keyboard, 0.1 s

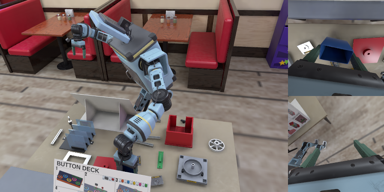R -564 728 1617, -10 98 -14, -83 0 56, 110. L -133 969 684, 0 100 0, -90 0 44, 89. Base. Camera 1074, -3 58 81, 100 5 0

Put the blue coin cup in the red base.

L> a2 r3 w5 e1 x10
